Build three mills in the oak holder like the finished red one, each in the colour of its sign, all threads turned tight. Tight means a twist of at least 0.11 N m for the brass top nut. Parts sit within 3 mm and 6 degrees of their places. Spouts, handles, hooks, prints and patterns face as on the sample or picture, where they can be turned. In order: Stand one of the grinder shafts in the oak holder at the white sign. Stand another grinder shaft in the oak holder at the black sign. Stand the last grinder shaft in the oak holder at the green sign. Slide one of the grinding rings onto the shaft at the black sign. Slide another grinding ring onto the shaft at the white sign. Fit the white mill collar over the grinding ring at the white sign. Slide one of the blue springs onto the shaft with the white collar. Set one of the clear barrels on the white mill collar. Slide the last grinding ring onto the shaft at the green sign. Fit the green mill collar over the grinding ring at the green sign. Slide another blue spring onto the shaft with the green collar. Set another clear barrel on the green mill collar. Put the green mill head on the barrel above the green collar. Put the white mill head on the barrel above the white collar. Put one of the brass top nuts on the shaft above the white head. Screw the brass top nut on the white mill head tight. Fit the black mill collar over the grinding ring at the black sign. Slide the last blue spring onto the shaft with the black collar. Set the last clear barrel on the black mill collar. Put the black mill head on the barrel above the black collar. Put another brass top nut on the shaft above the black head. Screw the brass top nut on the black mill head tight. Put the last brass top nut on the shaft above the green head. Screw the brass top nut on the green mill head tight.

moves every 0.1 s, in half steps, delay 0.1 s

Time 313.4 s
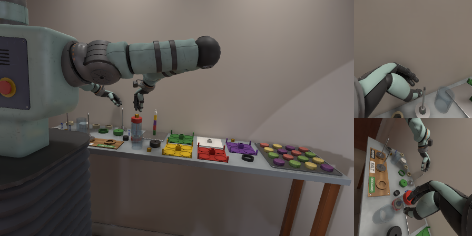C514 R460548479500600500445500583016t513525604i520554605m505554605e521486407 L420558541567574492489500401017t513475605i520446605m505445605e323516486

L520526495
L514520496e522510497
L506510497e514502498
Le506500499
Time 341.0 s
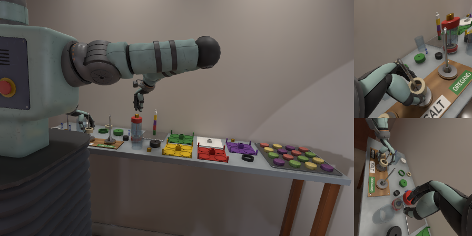C514 R460548479500600500445500583016t513525604i520554605m505554605e521486407 L397583488535593488472499404038t512487604i520436605m505436605e301526477

L498526498e503518494
L498518498t501495500i500503500e503512496
L498508498t500498500i500501500m500501500
Lt500501500i500499500m500499500
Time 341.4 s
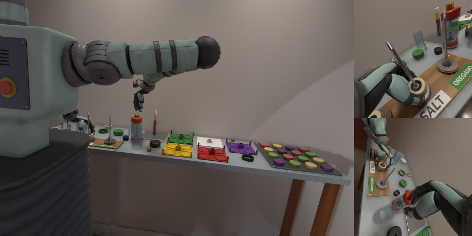C514 R460548479500600500445500583016t512525604i520554605m505554605e521486407 L397589488536593488472499404038t513487604i520436605m505437605e302531475

Lt500501500i500498500m500498500
Lt500502500i500498500m500498500
L500498498t500502500i500497500m500497500
Lt500505500i500494500m500494500
Lt500506500i500493500m500493500
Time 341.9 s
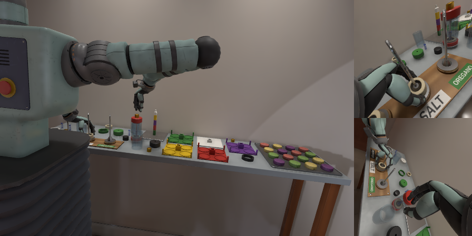C514 R460548479500600500445500583016t513525604i520554605m505554605e521486407 L397589488536593488472499404043t512489604i520433605m505434605e302531475

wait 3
Lm500499500
hold
hold
L498482498t500505500i500495500m500495500
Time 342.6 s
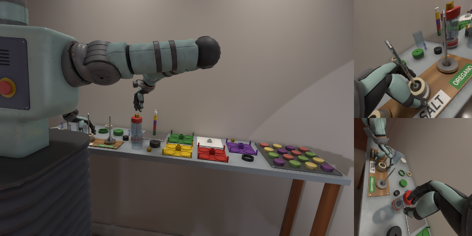C514 R460548479500600500445500583016t513525604i520554605m505554605e521486407 L397589488536593488472499404055t512495604i520427605m505427605e302531475

L498466498t500506500i500493500m500493500
L498446498500496500500m500494500
L494426501500492500500e496458515
L488408504500492500500e492442517
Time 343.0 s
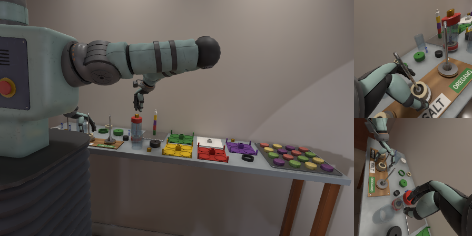C514 R460548479500600500445500583016t513525604i520554605m505554605e521486407 L397582488536593489473499404066t512500604i520421606m505421605e301528476

L482400504500492500500e488434516
L469402510500490500500e477430509
L456406516500490500500e462426499
L435426525500490500500e439434480
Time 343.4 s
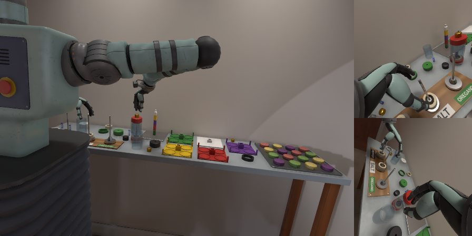C514 R460549479499600500445500583016t512525604i520554605m505554605e521486407 L391559490537593492481499402068t512501604i520420605m505420605e295510479

L418452535500490500500e424446462
L408482538500490500500
L406512539500490500500
L408534538502490500500
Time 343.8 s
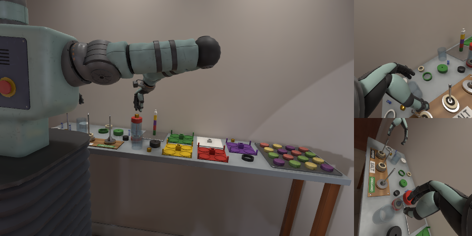C514 R460548479499600500445500583016t512525604i520554605m505554605e521486407 L376551497537593494487499401068t512501604i520420605m505420605e282502472

L412546538502490500500
L418556535500490500500
L424562532500490502500
L427568530500490502500
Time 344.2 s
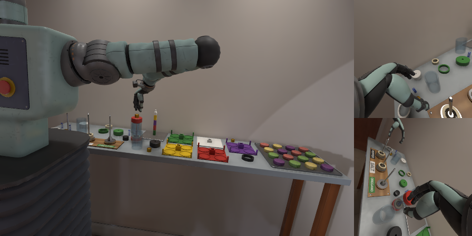C514 R460548479500600500445500583016t513525604i520554605m505554605e521486407 L357561506538592497495499400068t512501604i520420605m505420605e270503460

L431572529502490500500
L437572526502490500500e492526483
L444570521500490500500e497524490
L461558513500492500500
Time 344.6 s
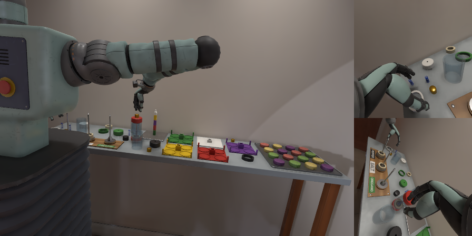C514 R460548479500600500445500583016t513525604i520554605m505554605e521486407 L342577513538593500502500400068t512501604i520420605m505420605e267508454

L479540507502494502500
L492518501
L498504498
hold
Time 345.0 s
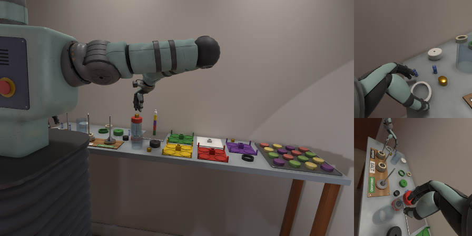C514 R460548479500600500445500583016t513525604i520554605m505554605e521486407 L336587515537593502506500400068t512501604i520420605m505420605e267513453

hold
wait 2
L502496500
hold
hold
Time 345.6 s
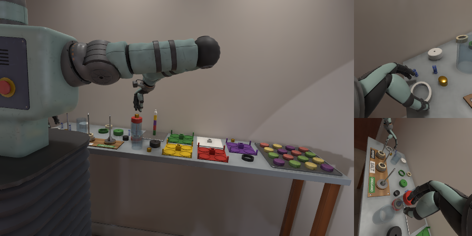C514 R460548479500600500445500583016t512525604i520554605m505554605e521486407 L336587515537593503506500400068t512501604i520420605m505420605e267513453

hold
L502510498
L503524496
L501530496
L500526498
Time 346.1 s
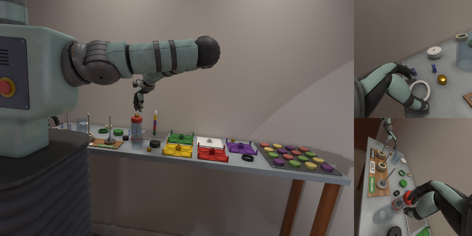C514 R460548479500600500445500583016t512525604i520554605m505554605e521486407 L337591515537593502506500400068t512501604i520420605m505420605e268517453

L500514498
L500504498
hold
Lt500497500i500502500m500503500
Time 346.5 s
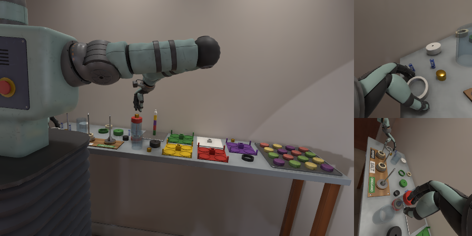C514 R460548479500600500445500583016t512525604i520554605m505554605e521486407 L337594515537593503506500400068t512501604i520420605m506420605e268519453

Lt500495500i500504500m500505500
Lt500495500i500504500
Lt500495500i500504500m500506500
Lt500495500i500504500
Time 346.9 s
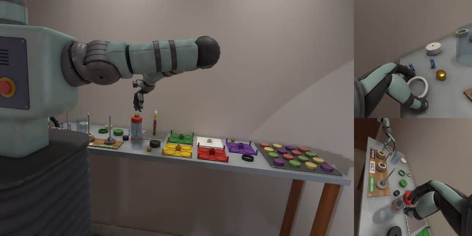C514 R460548479500600500445500583016t513525604i520554605m505554605e521486407 L337594515537593503506501400059t512496604i520424605m506424605e268519453

Lt500495500i500504500m499505501
Lt500495500i500504500m499505501
Lt500496500i500504500m499505500
Lt500501500i499500500
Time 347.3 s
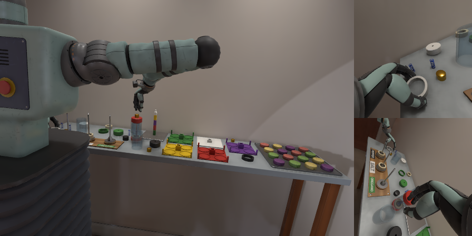C514 R460548479500600500445500583016t513525604i520554605m505554605e521486407 L337594515537593503506501400053t512492604i520428605m506426605e268519453

Lt500498500i499500500m500501500
Lt501493500i499502500m500502500
Lt501491500i500503500
hold
